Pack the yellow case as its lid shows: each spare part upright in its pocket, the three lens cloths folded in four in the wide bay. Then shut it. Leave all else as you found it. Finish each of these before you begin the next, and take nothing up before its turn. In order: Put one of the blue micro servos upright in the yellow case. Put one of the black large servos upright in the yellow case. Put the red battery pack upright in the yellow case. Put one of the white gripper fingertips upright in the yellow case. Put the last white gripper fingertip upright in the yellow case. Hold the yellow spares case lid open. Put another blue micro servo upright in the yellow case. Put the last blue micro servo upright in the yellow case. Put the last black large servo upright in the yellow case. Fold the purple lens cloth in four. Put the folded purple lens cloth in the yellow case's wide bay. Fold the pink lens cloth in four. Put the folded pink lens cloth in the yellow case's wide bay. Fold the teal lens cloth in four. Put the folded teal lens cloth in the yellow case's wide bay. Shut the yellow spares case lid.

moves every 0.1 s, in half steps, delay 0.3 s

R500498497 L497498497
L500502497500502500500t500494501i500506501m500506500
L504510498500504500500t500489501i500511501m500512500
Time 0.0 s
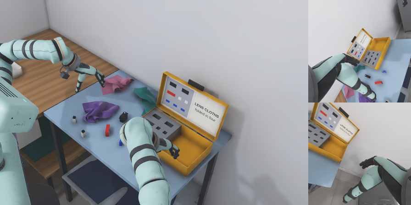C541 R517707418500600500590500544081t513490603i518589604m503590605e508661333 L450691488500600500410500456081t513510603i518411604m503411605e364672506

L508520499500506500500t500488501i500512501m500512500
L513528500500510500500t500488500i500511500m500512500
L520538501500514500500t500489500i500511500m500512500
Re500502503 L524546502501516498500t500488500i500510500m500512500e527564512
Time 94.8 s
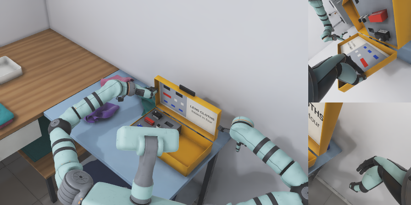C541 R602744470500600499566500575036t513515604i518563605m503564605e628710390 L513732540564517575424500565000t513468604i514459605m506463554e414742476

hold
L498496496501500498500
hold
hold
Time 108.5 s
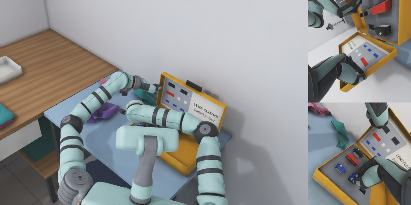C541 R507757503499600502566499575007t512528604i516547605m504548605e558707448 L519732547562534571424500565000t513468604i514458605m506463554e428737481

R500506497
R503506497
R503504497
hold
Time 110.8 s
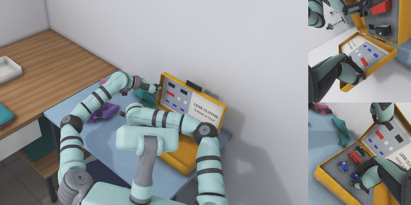C541 R507760503499600502566499575022t513521605i517556606m503556606e558708449 L519732547562534571424500565000t513468604i514458605m506463554e428737481

Le500468497
hold
Rm500501500
hold
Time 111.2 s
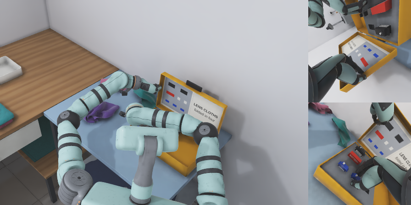C541 R507760503499600502566499575021t513522605i517556606m503556606e558709449 L519732547562533571424500565000t513468604i514458605m506463554e426729480

hold
R501488498t500495500i500505500m500505500
R501476498t500491500i500508500m500508500
R501464496t500493500
R501456496
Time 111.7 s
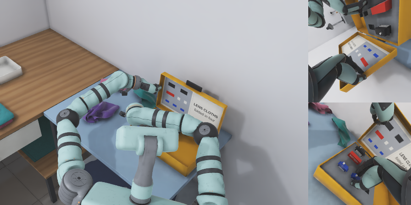C541 R507760503499600502566499575022t513522605i517556606m503557606e558708448 L519732547562534571424500565000t513468604i514458605m506463554e425728480

R505452494
R513450490500496500500
R534460481500492497500
R553472471498490496500
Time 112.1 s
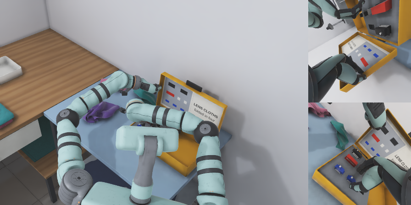C541 R507751503499600502566499575037t513515605i517563606m503564606e558703447 L519732547562534571424500565000t513468604i514458605m506463554e425728480

R564484462497488497500
R573492459497488497500e586502483
R577496457495486496500e586508480
R577496457494486495500e584512476
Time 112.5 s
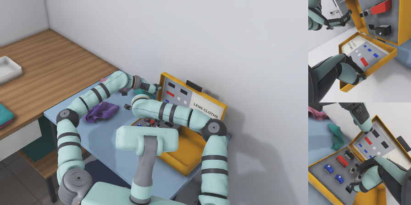C541 R516745498501600502561498579037t513515605i517564606m503564606e570698443 L519732547562534571424500565000t513468604i514458605m506463554e425728480

R575496456495486493500
R575498456497486495500
R575496456495486496500
R577496457494486495500
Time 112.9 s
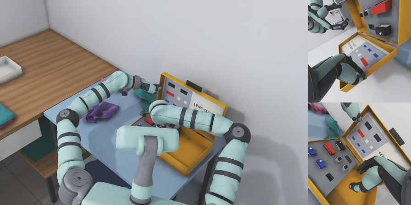C541 R532745489503600500552498585037t513515605i517564606m503564606e589699437 L519732547561534571424500565000t513468604i514458605m506463554e425728480

R577496457494486495500
R575498458495484493500
R575498458497482495500
R576496461497480495500
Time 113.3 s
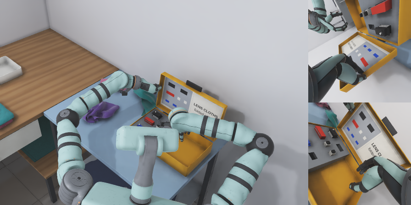C541 R551745479507600498541499591037t513515605i517564606m503564606e606702425 L519732547561534571424500565000t513468604i514458605m506463554e425728480

R577496462496476492500 L495496493503500497500
R578498465498474490500 L490496487507500495500
R576498467498474490500 L485496480508500494500
R575498471498472490500 L481496476510500490500e472536493
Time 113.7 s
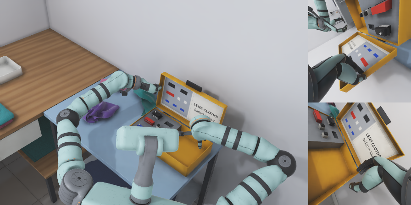C541 R566744472511599498528499596037t513515605i517564606m503564606e621708409 L519732547562533571424500565000t513468604i514459605m506463554e425729480

R572500484498470493500 L476500470516500487500e466552491
R565504499497470495500 L473504467517500486500e462558487
R559510520498470496500 L471506466518500484500e464562484
R552516537500468497500 L473510467518502484500e470568480
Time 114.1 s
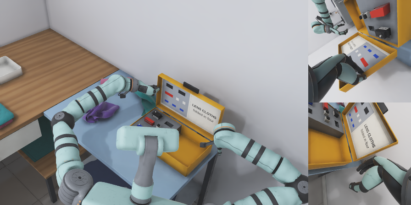C541 R584745466518598500507499600037t513515605i517564606m503564606e629713390 L515732543563524574424500565000t513468604i514459605m506463554e417735478

R548518549501468498500 L473512467518502484500e475572480
R545520552501468498500 L474516468518500484500e479574478
R544518554501466498500 L476518470518500484500
R541518554501466498500 L477520471518500484500
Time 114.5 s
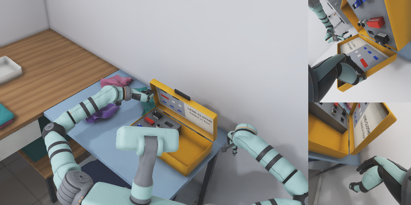C541 R597748472520598503483500599037t513515605i517564606m503564606e631716385 L509734536565506576424500565000t513468604i514459605m506463554e408748473

R527518556500468500500 L480520474516500487500e506582474
R510514557501470498500 L484516479512502489500e515578476
R487512560503472500500 L489512485510502490500e518562481
R466508560503474500500 L492508488508500494500e516544487
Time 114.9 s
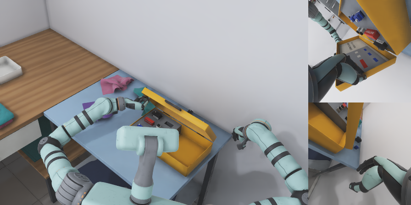C541 R606753484518598508459500591037t513515605i517564606m503564606e631721392 L504738530564488576424500565000t513468604i514459605m506463554e405764466

R451506560501476498500
R442504561501476498500
R439504561501476498500 L498496496
R439504561501476498500
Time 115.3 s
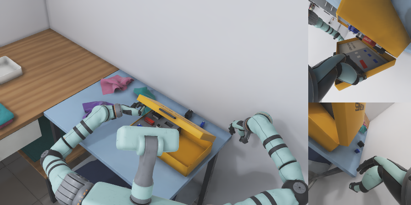C541 R601756500516598512439500579037t513515605i517564606m503564606e627725407 L502741528564480574424500565000t513468604i514459605m506463554e407774463

R439504561502476501500
R442504558502478501500
R445506551501484498500
R450508542501488498500
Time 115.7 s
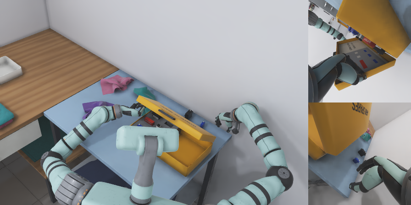C541 R590758513514598514427500568037t513515605i517564606m503564606e618729424 L502741527564480574424500565000t513468604i514459605m506463554e407774463

R458508533
R466506526
R475504518
R481502510
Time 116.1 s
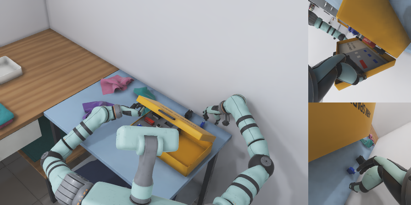C541 R579760524511598516419500559037t513515605i517564606m503564606e607731436 L502741528564480574424500565000t513468604i514459605m506463554e407774463

R489500504
hold
hold
hold
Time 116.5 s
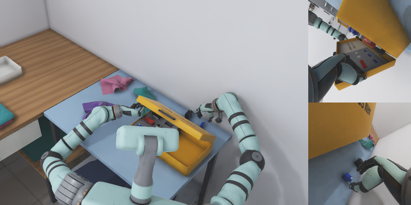C541 R574762528512598516419500559037t513515605i517564606m503564606e603732439 L502741527564480574424500565000t513468604i514459605m506463554e407774463

hold
R500502497
R500508497
R498514496501498498500
R498520496
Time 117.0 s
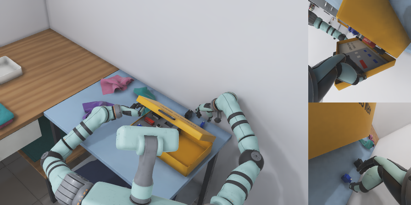C541 R574763529512598516419500559037t513515605i517564606m503564606e603732439 L502741527564480574424500565000t513468604i514459605m506463554e407774463

R500522497
R498520496
R499516494
R501510496
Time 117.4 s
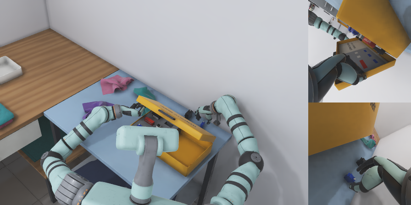C541 R573767529512598517419500558037t513515605i517564606m503564606e603735439 L502741527564480574424500565000t513468604i514459605m506463554e407774463

R500504497
hold
hold
hold
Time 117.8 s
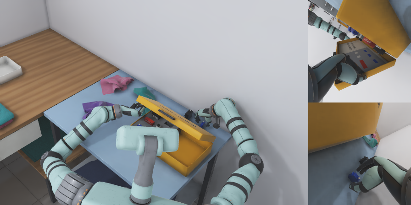C541 R573771529512598517419500558037t513515605i517564606m503564606e604737439 L502741527564480574424500565000t513468604i514459605m506463554e407774463

hold
hold
R498496496
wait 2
Rt500504500i500496500m500496500
Rt500506500i500494500m500494500
Rt500506500i500494500m500494500 Lt501482493m500499499
Rt500505500i500494500m500494500
Rt500505500i500494500m500494500
